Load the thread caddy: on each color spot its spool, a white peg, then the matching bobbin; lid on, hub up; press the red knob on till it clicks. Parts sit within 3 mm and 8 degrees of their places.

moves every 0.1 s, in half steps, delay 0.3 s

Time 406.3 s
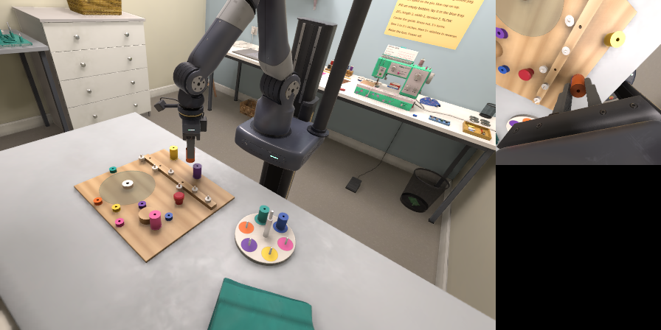C536 R475608410500600500470500596026e513485448

R553486446499464498500
R551492447499462498500
R550496445500462500500
R550498445500464500500
R550500445499464498500
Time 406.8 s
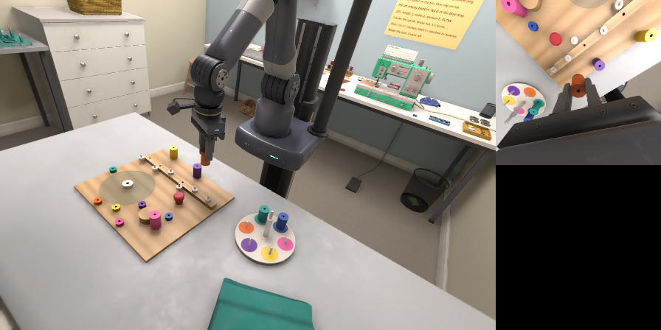C536 R488603396500600500442500582026e521484444

R551502447499464498500
R551504447499464498500
R551506447499464498500
R550512445500464500500
R548520446500464500500
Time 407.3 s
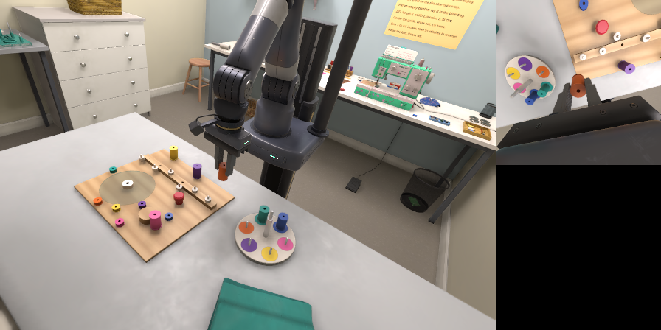C536 R502603381500600501418499557026e525486436

R546530450499466498500
R540540456499470498500
R529544471497478499500
R518544483498488501500
R508532494500494500500
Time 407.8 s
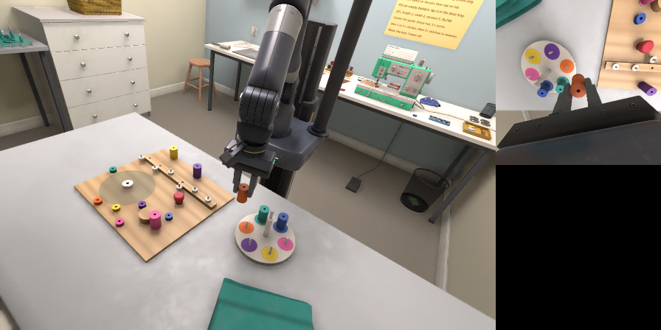C536 R516610365500600501403500525026e528492424

R502520499
R498510501
R498504501
hold
hold
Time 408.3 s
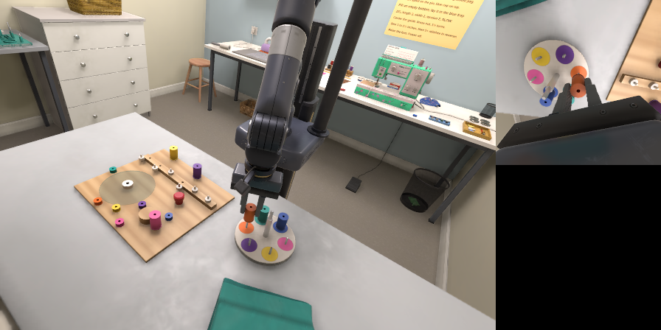C536 R519618363500600500402500518026e528496418

hold
hold
hold
R499498503
hold
R498498504
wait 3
R501502502
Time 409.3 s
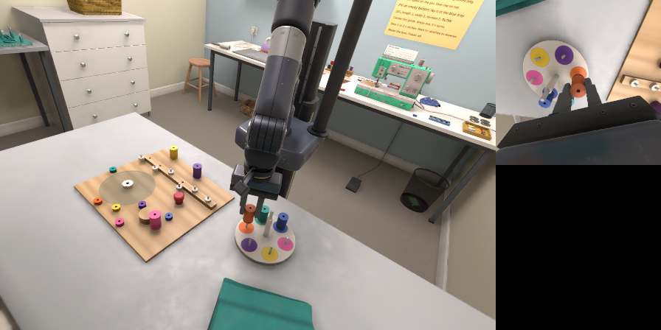C536 R518618363500600500402500519026e528496418

R501506504
R501510504
R499510503
R498510501
R498510501
R499510503
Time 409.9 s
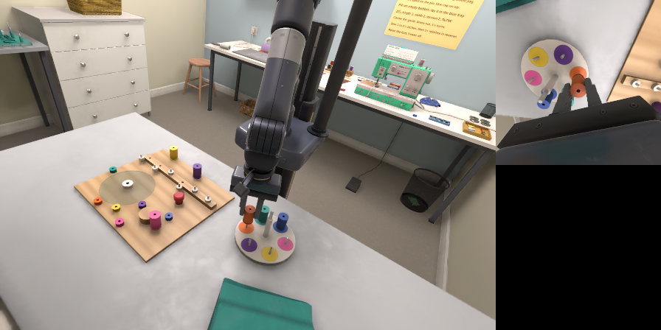C536 R519620363500600501402500519026e528497417

R499510503
R501510502
R501510502
R499510503
R499510503
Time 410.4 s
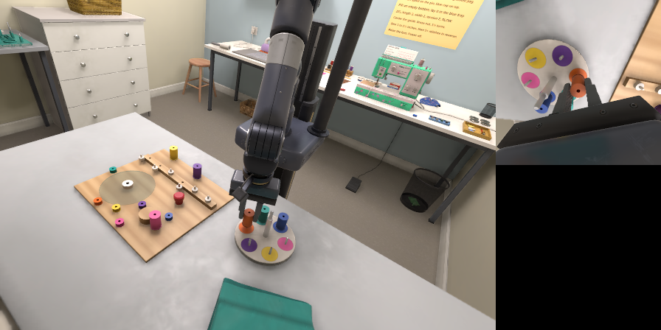C536 R519624363500600500402500519026e528499415

R499510503
R499510503
R499508503
hold
hold
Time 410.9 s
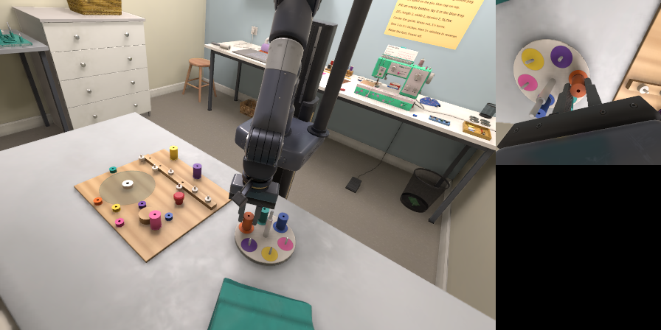C536 R518627363500600500402500519026e527500413

R499498503
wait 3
R499500503500500500513
hold
hold
R500498500
R500496500
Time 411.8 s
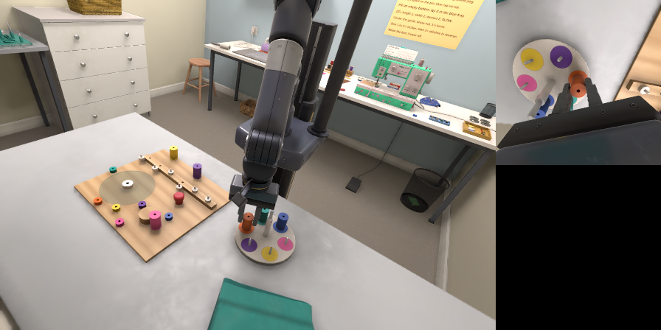C536 R518627363500600500402500519037e527500413

R498490501
R498484501
R499476503
R497466507500502500500
R490454514500504500500
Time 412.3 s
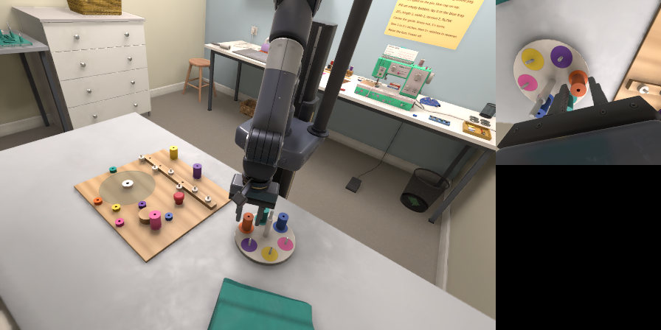C536 R518625363500600500402500519039e528500414

R476452528500510500500
R458462549500518500500
R443476569500524500500
R433490580500528500500
R431498584500528500500
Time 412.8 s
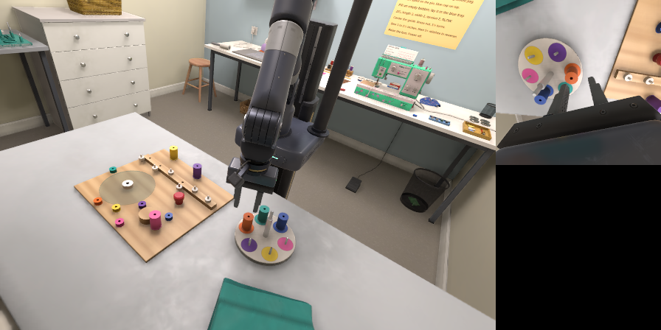C536 R513615369500600500404500526039e526493423

R431500584500530500500
R431498584500530500500
R431498584500530500500
R432500582501528502500
R436504574501526502500
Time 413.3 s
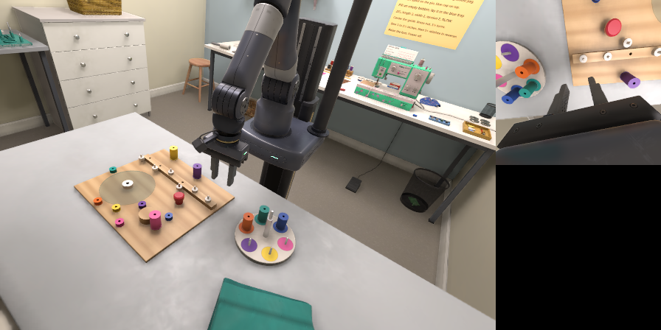C536 R495614391501600500414501551039e519487436

R444510564501522502500
R458516549500518500500
R473520535500512500500
R485518517501506502500
R493514507
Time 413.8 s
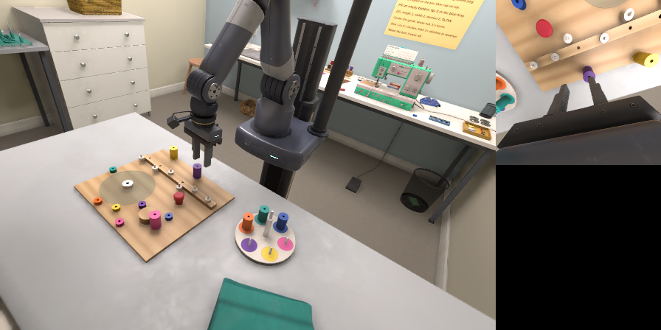C536 R478616411501600499429501570039e511487444

R497508502
hold
R501500502
hold
hold
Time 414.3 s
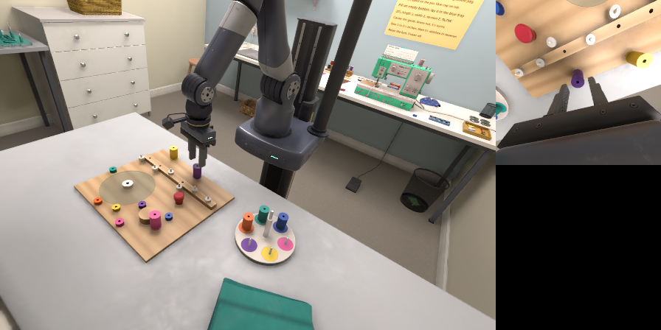C536 R477619412500600500430500571039e508488443

hold
hold
R500500500
R502500499
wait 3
R500512500
R500526500
R501532502
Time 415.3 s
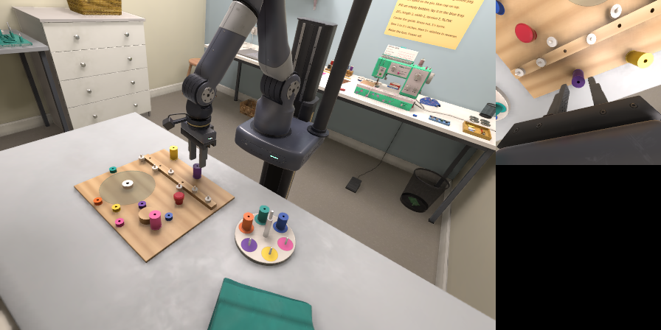C536 R477619412500600500430500571039e508488443

R501530502
R501522502
R500514500500500500482
R498508501
hold
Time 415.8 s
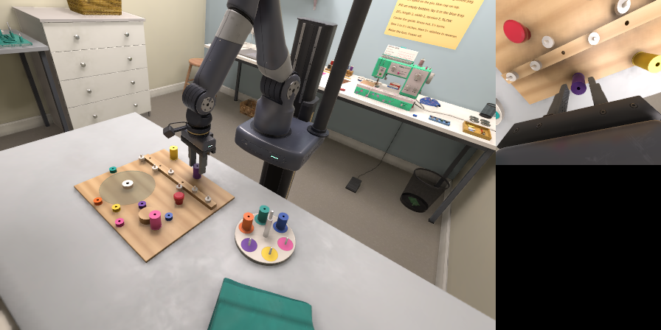C536 R477626412500600500430500571039e503492438

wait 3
R501500502500500500494
hold
hold
R501490502
R502478499
R504460495
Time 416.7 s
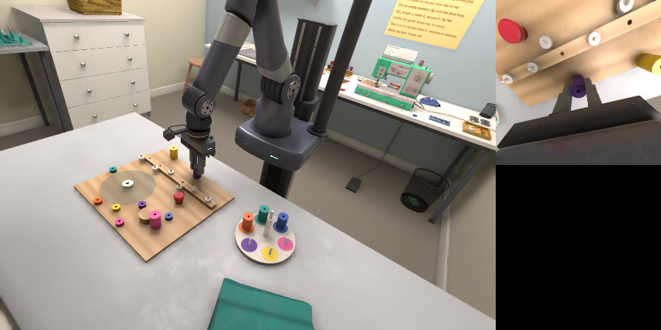C536 R477628412500600500430500571026e503493437

R508446490500496500500
R520442472500490500500
R533446452500486500500
R545460434500482500500
R553474424499478498500
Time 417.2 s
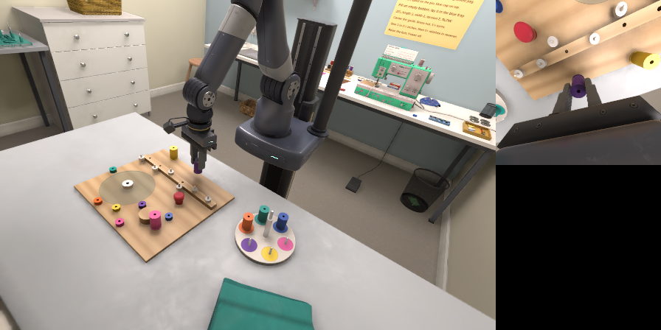C536 R478618410500600500428500570026e511487443

R555488417499476498500
R557496416499474498500
R558500418500474500500
R557500419500476500500
R555500417499476498500
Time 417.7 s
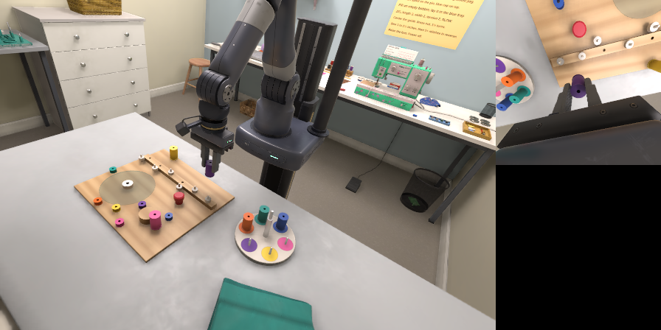C536 R492610390500600500416500555026e519487436

R554500418497476499500
R555500420497476499500
R557502419499476498500
R552508427499478498500
R544516437500480500500
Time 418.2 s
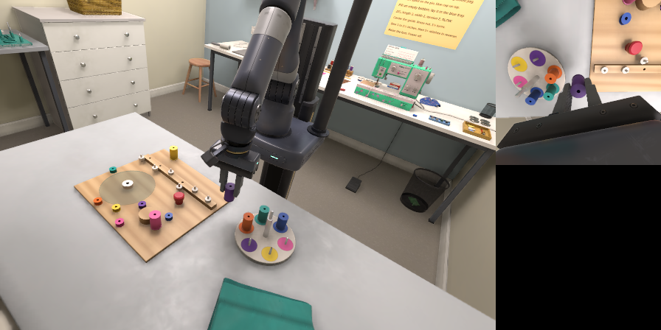C536 R507610368499600500406499534026e525493424

R531524453500486500500
R521528469499492498500
R510524486497496499500
R502516496
R501508502
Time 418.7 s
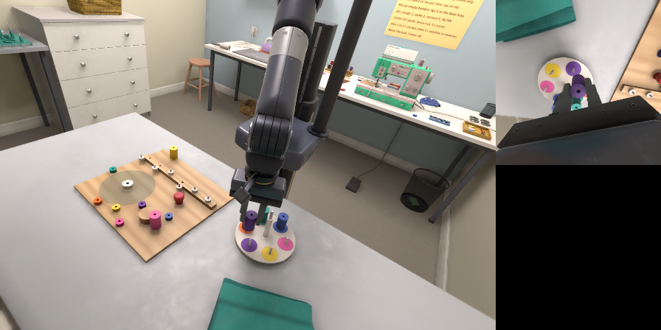C536 R519615350500600501401500517026e529501412

R499502503
R499500503
hold
hold
hold
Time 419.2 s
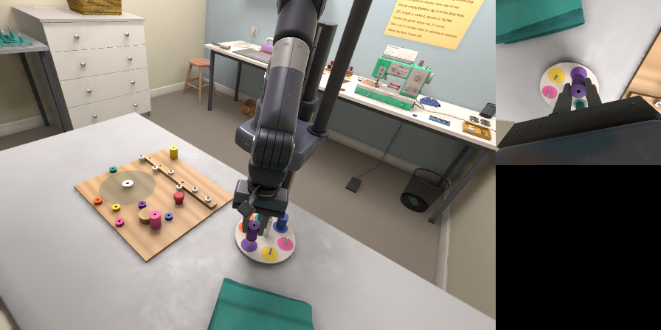C536 R520619349500600500401500516026e529502411

hold
hold
R498498504
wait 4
R499504503
R499508503500498500500
R499510503
R499508503
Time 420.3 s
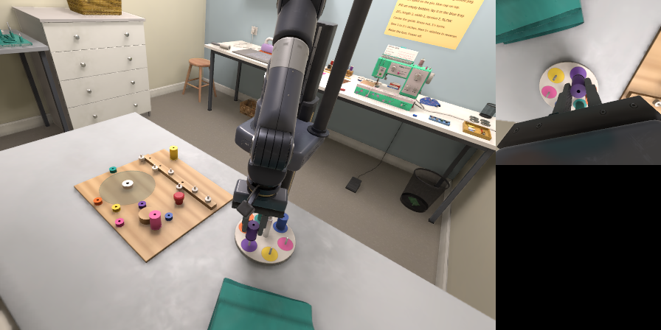C536 R520619349500600500401500516026e529502411

R499508503
R501510502
R499512503
R499510503
R499510503
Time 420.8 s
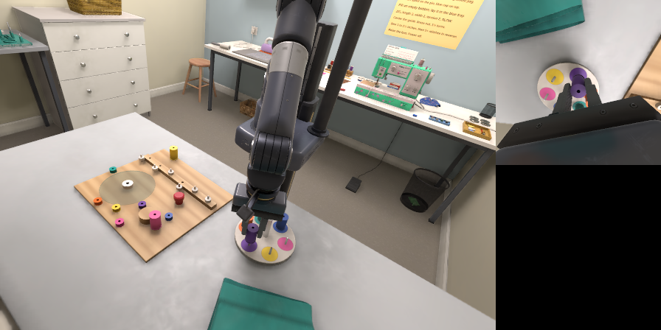C536 R520622349500600500401500515026e529504409

R499510503
R499510503
R499510503
R499510503
R499508503
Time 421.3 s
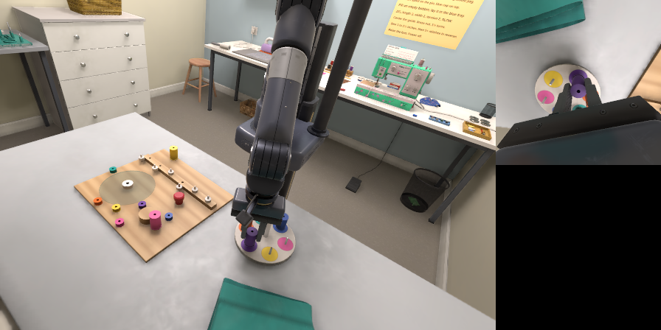C536 R520625349500600500401500515026e529505408

hold
hold
R499502503500500500513
hold
hold
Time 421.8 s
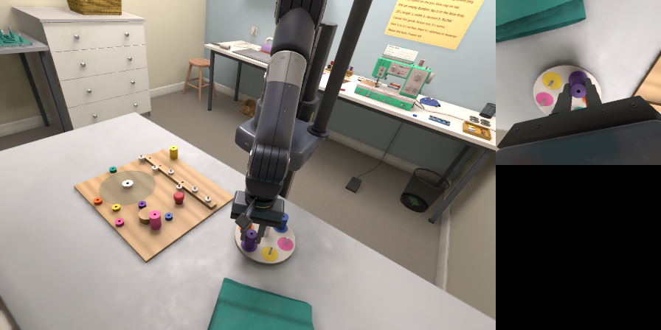C536 R520627349500600500401500515026e529506407

hold
R498494501
R498488501
R501482502
R501474502
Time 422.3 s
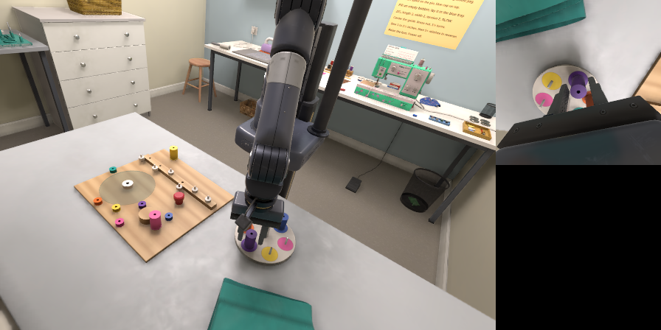C536 R520627349500600500401500515039e528506407

R498466504500502500500
R489454512500504500500
R480452528500508500500
R463460549500516500500
R449474568500522500500
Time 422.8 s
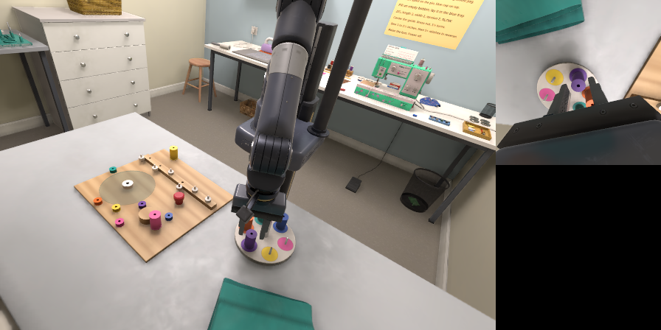C536 R520619350500600500401500516039e529502411

R438488580500526500500
R436496584500528500500
R436498584500528500500
R436498584500528500500
R435500582500528500500
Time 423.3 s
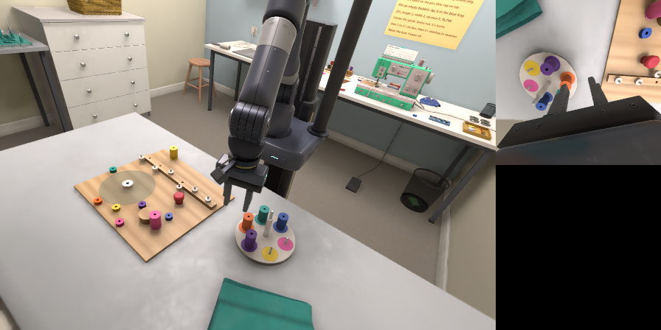C536 R506613368500600500407500536039e523493423

R434500585500528500500
R436498584501526502500
R434498585501528502500
R435500582501528502500
R435500582502528499500
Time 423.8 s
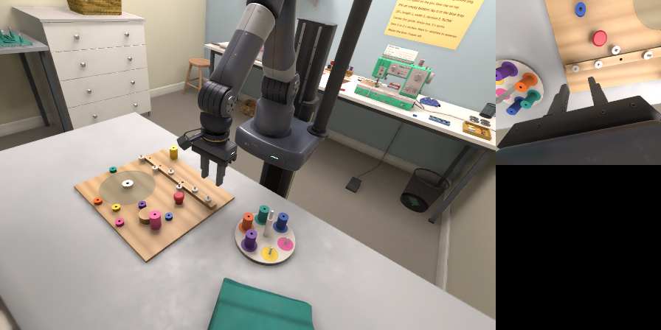C536 R488613390500600499419501559039e515489435

R435498582500528500500
R436498584501528502500
R437500583501526502500
R436502581501526502500
R440504576501526502500
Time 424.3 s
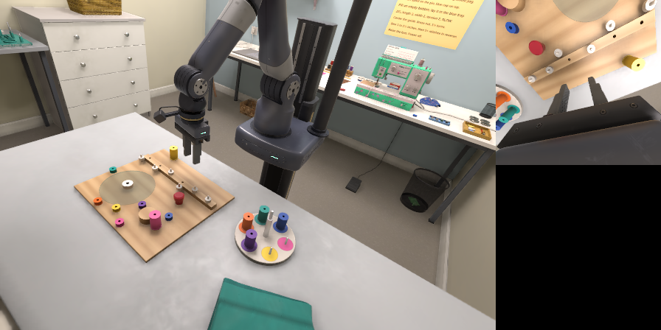C536 R470613413500600499438501578039e508487446

R447508564502522499500
R458516549502516499500
R473520535501512502500
R486518519
R496514508
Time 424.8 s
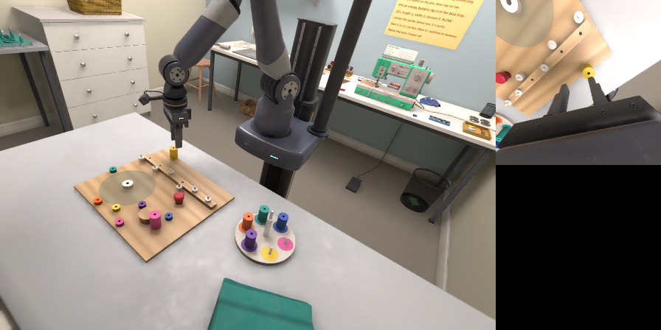C536 R455615431501600500456501590039e499489454

R498508501500502500500
hold
R500500500500500500500
hold
hold
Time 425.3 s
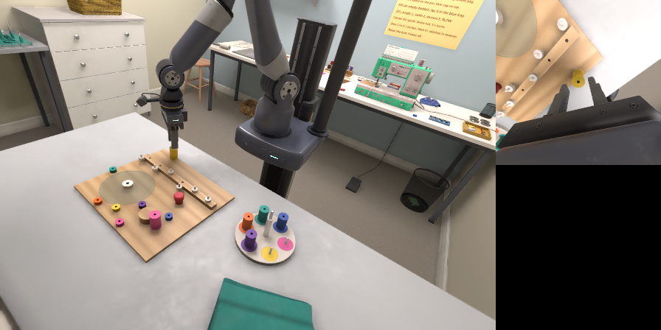C536 R453619434500600500459500591039e496490454

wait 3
R503500501
hold
hold
R500512500
R500526500
R500532500
R501532502
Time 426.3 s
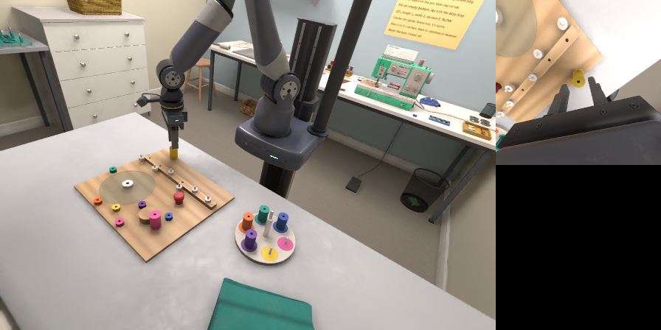C536 R453620434500600500459500591039e496491453

R501524502
R501514502500500500482
R500506500
hold
hold
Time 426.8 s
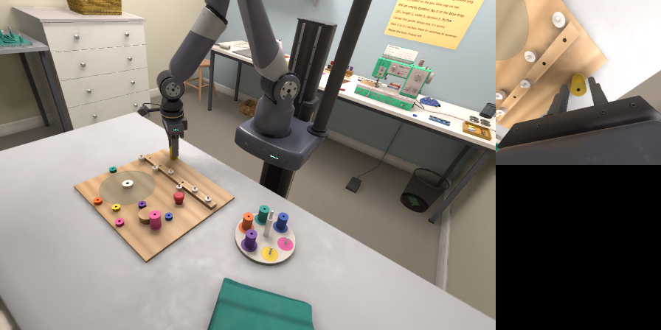C536 R453627434500600500459500591034e490494451

hold
hold
R501500502500500500494
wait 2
R503490501
R502478499
R503458498
R506438494500498500500
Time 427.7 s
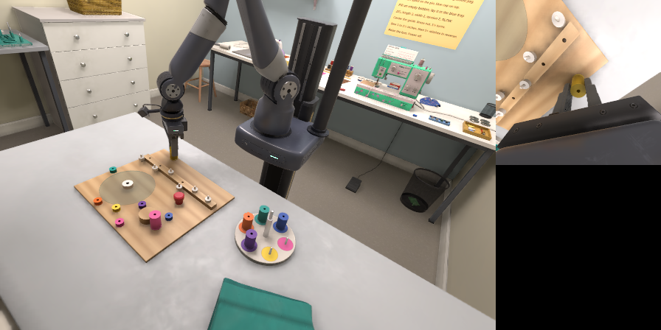C536 R453627434500600500459500591026e491494451

R517424482500492500500
R529420468500488500500
R544424451500484500500
R555436439500478500500
R565452428500474500500
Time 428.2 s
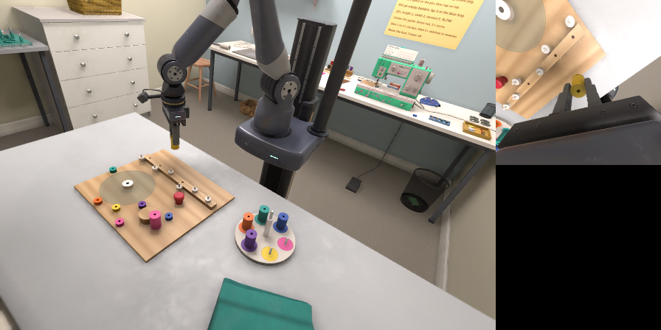C536 R457610429500600500454500589026e504486455

R569468423499472498500
R572480421499472498500
R571488419499472498500
R573494418499470498500
R574498417499470498500
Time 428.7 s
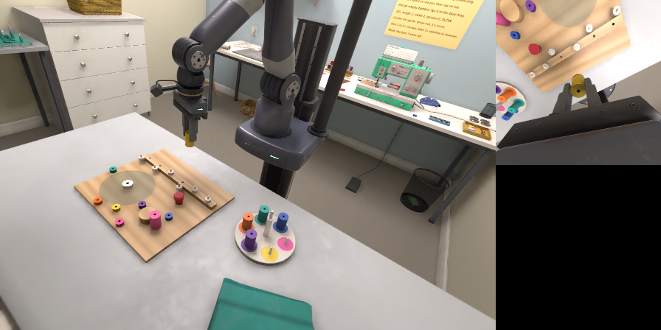C536 R474598410499600500435499576026e519482453

R573500418499470498500
R572502416500470500500
R573502418500470500500
R574502417499470498500
R573502418499472498500
